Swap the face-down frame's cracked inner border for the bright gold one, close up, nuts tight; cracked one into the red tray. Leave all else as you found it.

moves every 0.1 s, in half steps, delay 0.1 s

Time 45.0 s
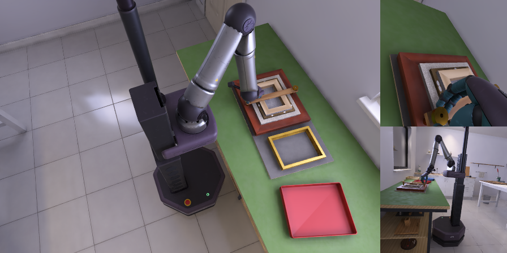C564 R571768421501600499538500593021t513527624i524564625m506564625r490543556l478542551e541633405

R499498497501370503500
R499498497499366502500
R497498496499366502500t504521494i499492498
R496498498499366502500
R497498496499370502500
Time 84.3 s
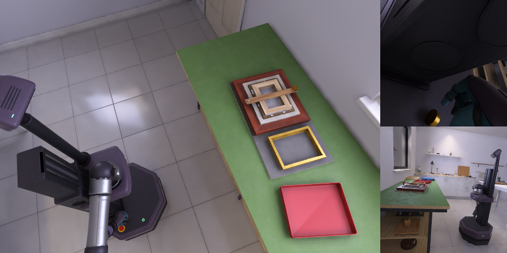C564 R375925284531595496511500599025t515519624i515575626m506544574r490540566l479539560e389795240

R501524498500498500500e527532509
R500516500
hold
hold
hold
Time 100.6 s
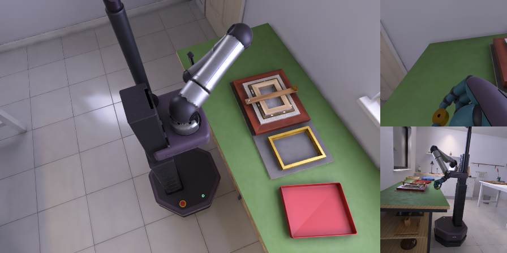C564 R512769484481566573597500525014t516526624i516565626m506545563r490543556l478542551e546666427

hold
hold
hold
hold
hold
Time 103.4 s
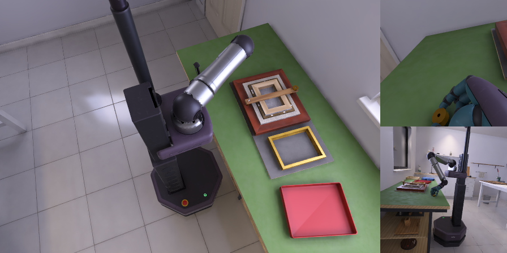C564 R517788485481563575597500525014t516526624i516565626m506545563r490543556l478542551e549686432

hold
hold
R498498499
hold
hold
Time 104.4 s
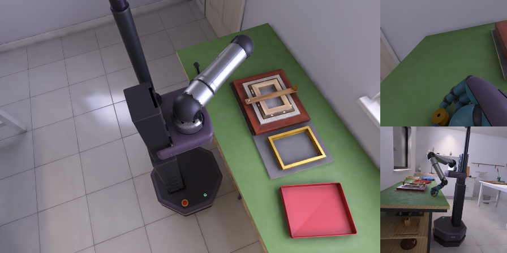C564 R517788485480563575597500525016t517524624i516567626m506545563r490543556l478542551e549686432

Ri500508499m500499507r500498504l501497503
Rt499497500i500504499m500498507r500499503l500499504
Rm500500506r500499506l500499503
Rm500500505l500499505
Rr500499505
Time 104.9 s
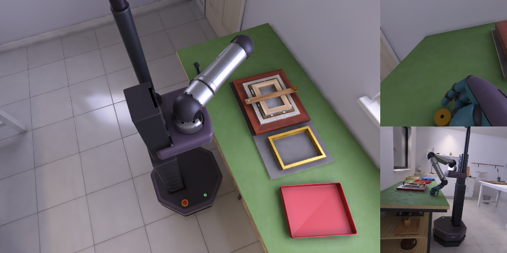C564 R517788486480563575597500525025t516518624i515575625m506543571r490541562l478540555e549686432

Rr500500502l501500504
Rr500500502l501500502
Rm500500501
hold
R499496497
R499480497
R500460496
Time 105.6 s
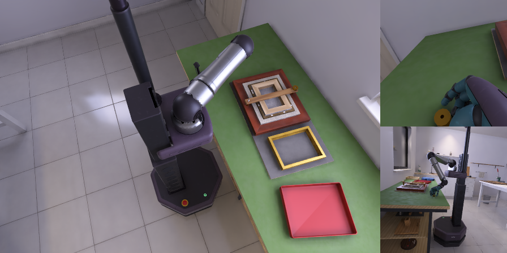C564 R517788485480563575597500525025t515519624i515575625m506543574r490541566l479539560e549685432

R504432493498498499500
R513414488493494501500
R535406471480484503500
R557412453465474507500
R577420436453468508500
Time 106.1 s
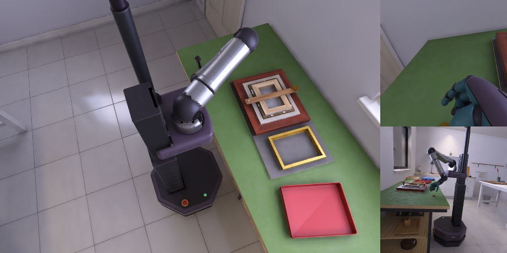C564 R520773483476568569595503530025t515519624i515575625m506543574r490541566l479539560e551661419

R588430428447466507500
R595440427450478506500
R600448432452494507500
R603454438459512511500
R601460446465524511500
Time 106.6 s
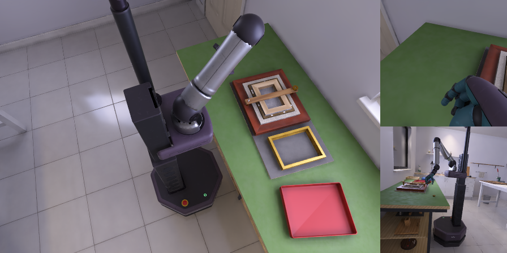C564 R540761467463586537589521539025t515519624i515575625m506543574r490541566l479539560e536630398

R603464451470536514500
R604468454473544513500e386480566
R609468457477554515500e405500573
R616472453478562516500e433518574
R622474450481568520500e464530571
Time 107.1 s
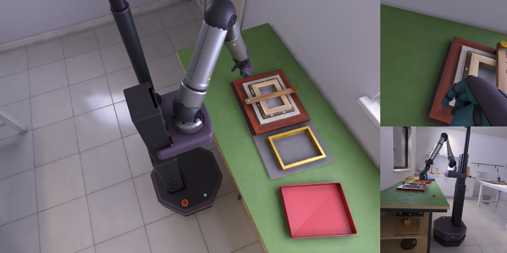C564 R562754457462588530592538506025t515519624i515575625m506543574r490541566l479539560e516626409

R624478451485572521500e493540566
R623478452488572523500
R618480452490570524500
R608482454493564523500
R592484459496556521500
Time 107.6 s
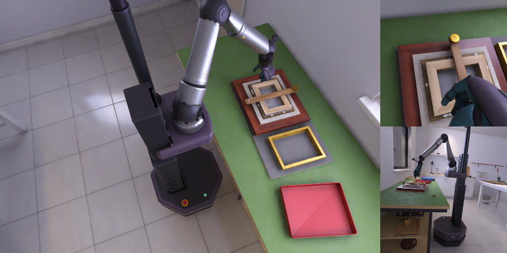C564 R588749447466585540574551456025t515519624i515575625m506543574r490541566l479539560e520635420

R565488470500540513500
R536492482501522507500
hold
R502498496
hold
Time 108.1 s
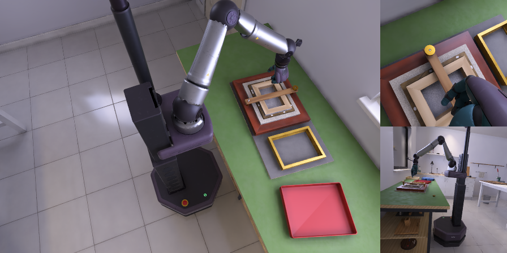C564 R599748443469582547558556441025t515519624i515575625m506543574r490541566l479539560e525639421

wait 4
R497498496
hold
hold
hold
B501500500
B507500500
R498500499 B515500500
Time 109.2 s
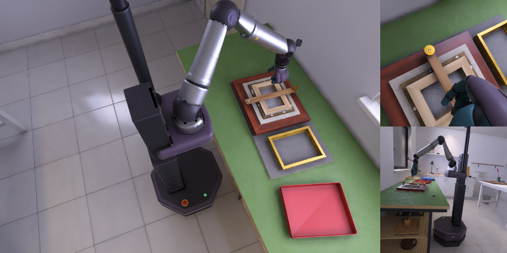C564 R599748443469582547558556441025t515519624i515575625m506543574r490541566l479539560e526638421

B517500500
hold
hold
hold
R496496496
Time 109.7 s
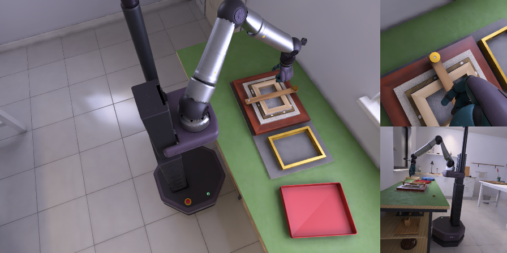C564 R604748445469582547558556441025t515519624i515575625m506543574r490541566l479539560e530638423

hold
hold
hold
hold
hold
Rt499497501i500505502m499500505
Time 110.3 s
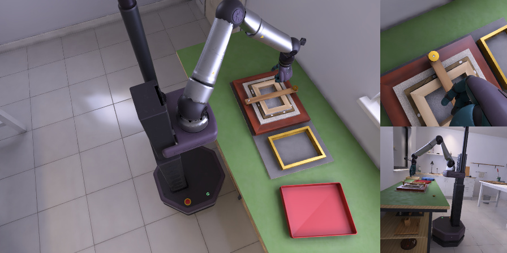C564 R604748444469582547558556441025t515519624i515575625m506543574r490541566l479539560e530638423

Rt499487501i503516502m499506524
Rt500476500i505522501m499530544
Rt500474498i506523498m498554543
Rt500481497i506516497m499550525
Rt500491498m503536506
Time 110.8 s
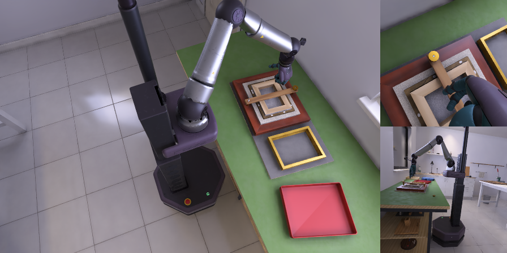C564 R604748444469582547558556441091t515491624i522603625m504590626r490541566l479539560e530638423

hold
hold
hold
hold
R517502493496506496500t500516501i500488501m500488500
R539506490488512492500
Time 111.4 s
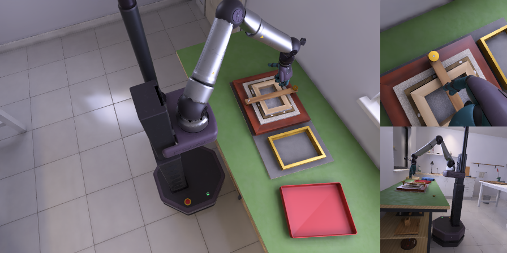C564 R605748444469583547558555440096t515491624i524603625m506603625r490541566l479539560e530639423

R563512487474528485500t500514500i500487500m500488500
R578516483461540480500t500512500i500489500m500488500
R587516483450552479500t500515500i500488500m501488500
R593518484443556480500t500513500i500488500m501488500
R590522487443556484500t500504500i500489500m500489500
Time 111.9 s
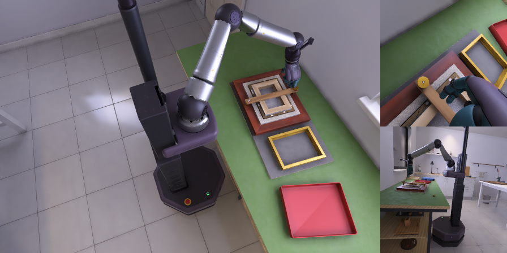C564 R622752441491596527541528413051t515516624i524581625m507582625r490541566l479539560e532658438

R583528486446552488500t500502500i500495500m500495500
R560538488461540494500t500502500i500496500m500496500
R534546490477524497500m500498500
R513538493489510499500t500502500i500497500m500497500r500500499
Ri500499500m500499500r500499500
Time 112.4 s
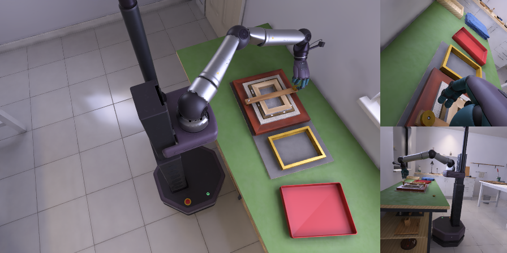C564 R635760438500600500517500402040t515519624i524574625m506575625r490541566l479539560e545683440

R499506497
Ri500501500r500500501
hold
hold
R499510497
R499520497
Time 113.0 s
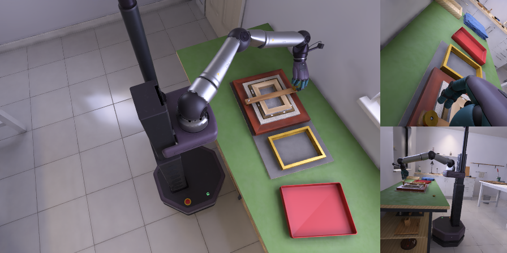C564 R635761438500600500517500401040t515519624i524574625m506574625r490540566l479539560e545684440

R499532497
R501534498
R499532497
R499524497
R498514499
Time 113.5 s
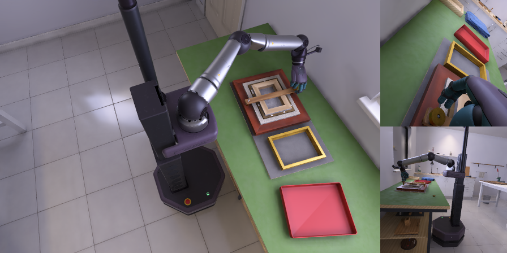C564 R635768438500600500517500401040t515519624i524574625m506574625r490540566l479539560e547688440

hold
hold
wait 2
Rt500505500i500495500m500495500
hold
Ri500495500m500495500
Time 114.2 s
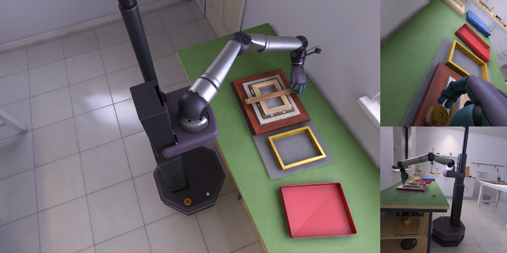C564 R635769438500600500517500401035t515521624i524572626m506572625r490540566l479539560e547689440

Rt500504500i500494500m500495500
Rt500504500i500495500m500495500
Rt500504500i500494500m500495500
Rt500499500i500498500m500499500
R499498497t500507499i499496499m500497499r500500499l500500499
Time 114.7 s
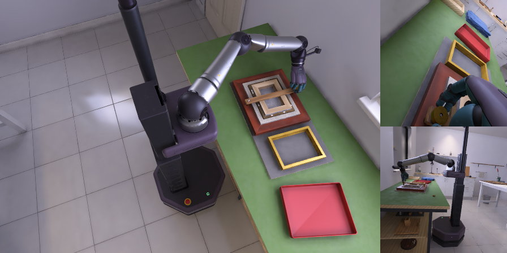C564 R635769438500600500517500401025t515525625i524565626m506566626r490540566l479539559e547689440

Rt501514496i499493497m500494497r500500497l500500498
Rt502519494i499491497m499492496l501500497
R499498497500476500500i499491497r500500497
R499498497500434500500t501518495i498489497m500491497r500500497l501501497
R499496497500396500500e422432534
R497496496501374498500r500500497l500500498
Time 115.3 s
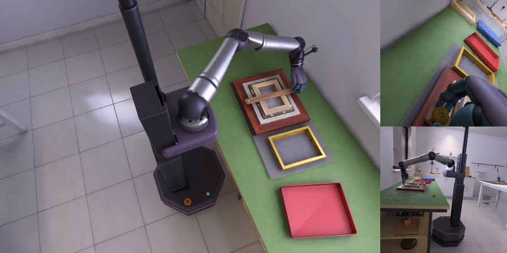C564 R635769438500600500546500411022t515527624i524565625m506565625r491540562l480540555e540683443

R497496496501366498500r500500497l500500498
R497498496501364498500
R497498496500372500500i499490497r499501497l500501498
R496500496501382498500
R495500497501392498500
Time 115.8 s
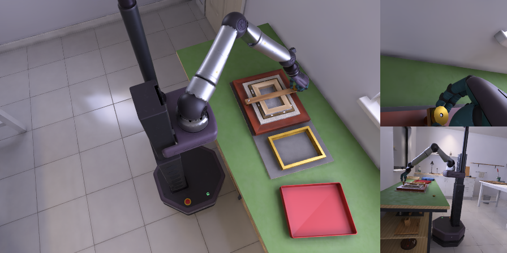C564 R635769438499600500599501487022t516527624i524564625m507564625r490541558l479540552e542658432

R495500497501400498500m499492497r500501499l500501499
R496500500502406501500
R496500500502410501500
R496498500502410501500r500501499
R496498498504410502500e593562272
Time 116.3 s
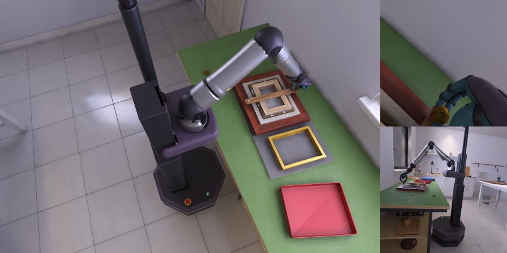C564 R635769438500600498584501554022t515529624i524566626m506565625r490542557l478541551e566649391

R496496498504406502500
R496496500504394502500
R498494499504382500500
R500494496505372503500t505517495m501490496r500501499e544668413
R500494496505368503500
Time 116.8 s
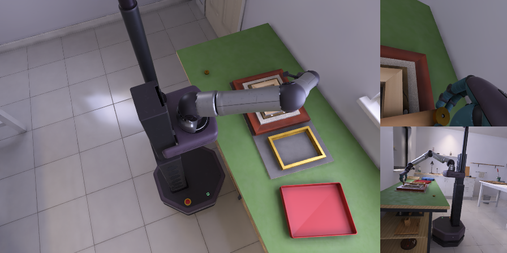C564 R635769438501600498520502598021t513527624i524563625m506565625r490542556l478541551e579675354

R499494497505366503500
R497496496504370502500
R495496497504400502500t503519494m499492497
R495496497501442503500
hold
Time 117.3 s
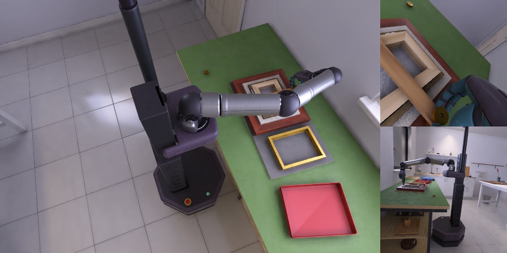C564 R635769438501600501442500581022t516527624i525564625m506564625r490543556l478541551e584695369

hold
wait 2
R496498498500500500500
hold
hold
Rt501519495m501493498
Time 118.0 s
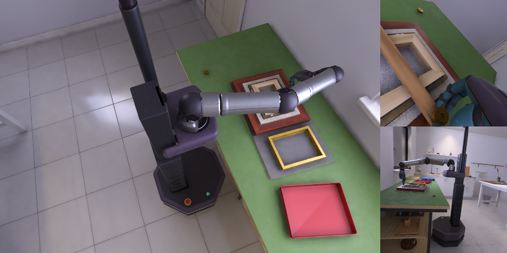C564 R635769438501600501439500579021t516527624i524564625m505564625r490543556l478541551e584696371

R498498499500500500500
hold
hold
hold
R496496498499508502500t501517496i498492498m500494498
R496496496499522502500t500507498i499497499m500497499
